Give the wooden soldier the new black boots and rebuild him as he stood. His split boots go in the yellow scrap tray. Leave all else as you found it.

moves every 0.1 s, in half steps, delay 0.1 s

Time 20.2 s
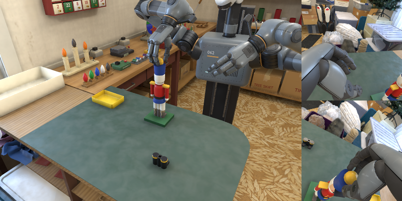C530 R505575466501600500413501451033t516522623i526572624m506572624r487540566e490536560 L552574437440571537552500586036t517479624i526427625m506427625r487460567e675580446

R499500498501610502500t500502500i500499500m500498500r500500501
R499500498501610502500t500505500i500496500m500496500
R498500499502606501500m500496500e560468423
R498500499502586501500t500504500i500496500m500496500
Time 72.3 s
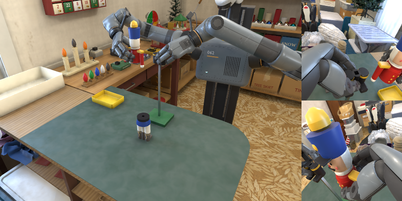C530 R477575481575559469461500408042t517517624i526576625m506576625r486543556e484577597 L504575465439567542558501582013t517470623i525440625m506440624r486457556e628574440

L502510501
L500510500
L500510500
L500510500
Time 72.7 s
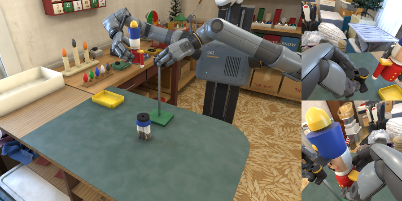C530 R477575481575559469461500408042t517517624i526576625m506576625r486543556e484577597 L505577465439567542558501582013t517470623i525440625m506440624r486457556e629575439

L500510500
L500508500
hold
hold
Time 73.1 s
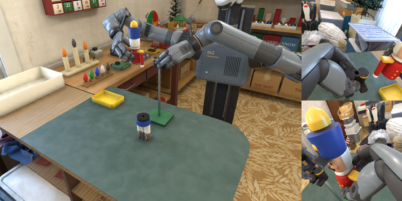C530 R477575481575559469461500408042t517517624i526576625m506576625r486543556e484577597 L505579465439567542558501582013t517470623i525440625m506440624r486457556e629576439

L500514500
L500532500
L500554500
L500568500
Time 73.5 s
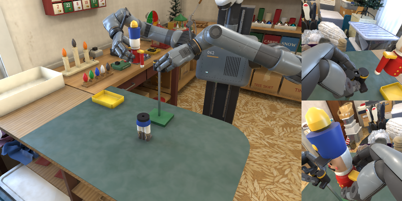C530 R477575481575559469461500408042t517517624i526576625m506576625r486543556e484577597 L505586465439567542558501582013t517470623i525440625m506440624r486457556e630579438

L500580500
L498586499e507548496
Re500504500 L498590499e509550498
L500590500
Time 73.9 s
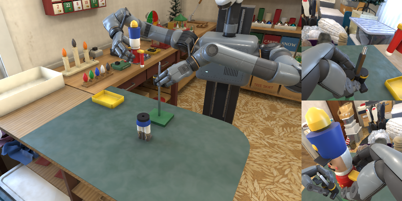C530 R477575481575559469461500408042t517517624i526576625m506576625r486543556e484577597 L505602465439567542558501582013t517470624i525440625m506440624r486457556e631585438

L499590498
L498586499
L500590500
L500584500
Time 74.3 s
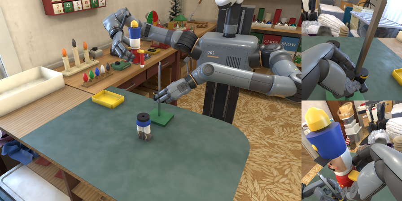C530 R477575481575559469461500408042t517517624i526576625m506576625r486543556e484577597 L505621465439567542558501582013t517470624i525441625m506441624r486457556e633595438

L498572499
L500556500
L500538500m500501499
L498528499t501491498i500506498m500501500
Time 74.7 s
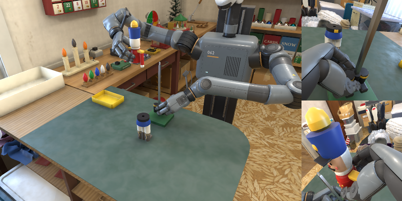C530 R477575481575559469461500408042t517517624i526576625m506576625r486543556e484577597 L505636465439567542558501582013t517470624i525441625m506441624r486457556e633603439

L499514498t500497499i500502499
L501506498t500501500i500499500m500499500
L500502500t500501500i500499500
Lt500501500i500498500m500498500
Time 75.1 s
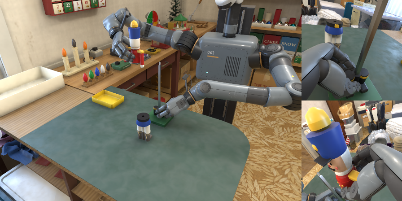C530 R477575481575559469461500408042t517517624i526576625m506576625r486543556e484577597 L505639465439567542558501582016t517472624i525440625m506440624r486457556e633605439

Lt500502500i500497500m500497500
L500498500t500505500i501493500m500494500r500501502
Lt500510500i501488500m500489501r500501505
L502498499t500506500r500501505
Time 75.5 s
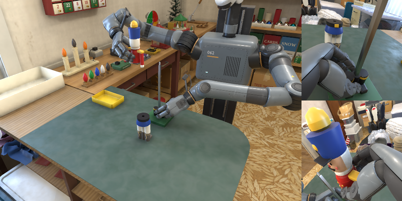C530 R477575481575559469461500408042t517517624i526576625m506576625r486543556e484577597 L505639465439567542558501582025t517476624i525434625m506435624r486458557e633605439

L510488492t500502500i501495500m500494500r500501505
L520476487r500501505
L535462478498500501500r500501504
L544454468r500501503
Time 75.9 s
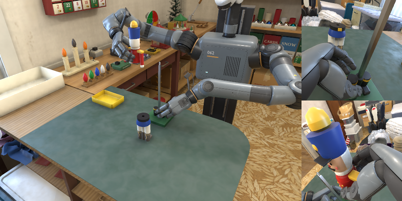C530 R477575481575559469461500408042t517517624i526576625m506576625r486543556e484577597 L508635463439567542558501582036t517480624i526427625m506427624r487459564e636603439

L539458456503498503500
L523470446506498508500
L505484429511496513500
L490498413516494519500
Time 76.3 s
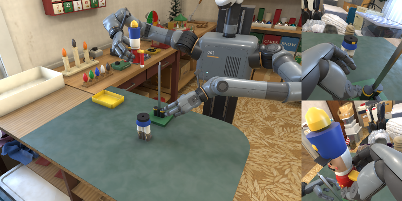C530 R477575481575559469461500408042t517517624i526576625m506576625r486543556e484577597 L514627452435563543556502583036t517480624i526427625m506427624r487460566e646598438

L480506406517494521500
L473508406515492523500
L463510422513492520500
L452514440512492518500
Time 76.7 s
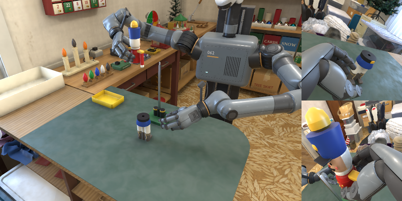C530 R477575481575559469461500408042t517517624i526576625m506576625r486543556e484577597 L508627432425547545552500586036t517480624i526427625m506427624r487460566e646603439

L455514459508494515500
L467510475504496509500
L482504489503496505500
L494500498501498502500
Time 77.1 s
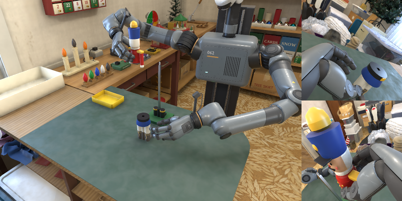C530 R477575481575559469461500408042t517517624i526576625m506576625r486543556e484577597 L500629424419538545549500587036t517480624i526427625m506427624r487460566e637613441

R502498501 L500500500
hold
hold
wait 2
L487504509
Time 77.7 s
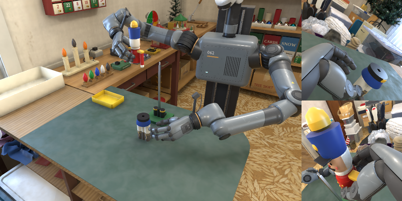C530 R477575481575559469461500408042t517517624i526576625m506576625r486543556e484577597 L499630424419537545548500588036t517480624i526427625m506427624r487460566e636613441

L473512518500502500500
L463518521
L461520521500502500500
L466516520
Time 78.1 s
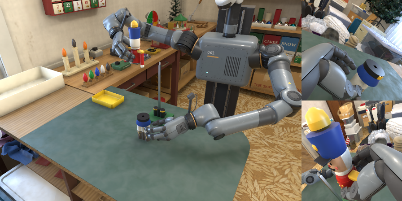C530 R477575481575559469461500408042t517517624i526576625m506576625r486543556e484577597 L494632427419537546549500587036t517480624i526427625m506427624r487460566e631614442

L475514516500502500500t500496499i500504499m500502500
L485508508t500494499i499507499m500505500
L495504503t500495500
Lt500497500i500504500m500505500
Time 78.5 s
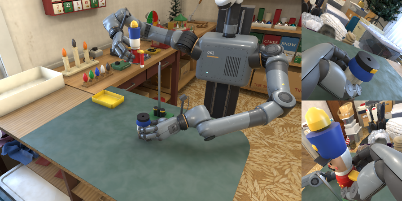C530 R477575481575559469461500408042t517517624i526576625m506576625r486543556e484577597 L488635430420537547551500586030t517477623i526431624m506429624r487460566e626617444

Lt500497500i500503500m500505500
Lt500497500i500503500m500505500
Lt500497500i500504500m500505500
Lt500497500m500505500
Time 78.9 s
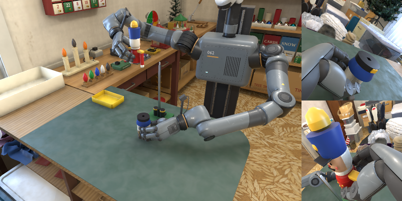C530 R477575481575559469461500408042t517517624i526576625m506576625r486543556e484577597 L488635430420537547550500586021t517473623i525436624m506436624r487460566e626616444

Lt500496500i500504500m500505500
Lt500501500i500504500m500499500
Lt500499500i500500501m500501499
Lt501494499i500500499m500503499
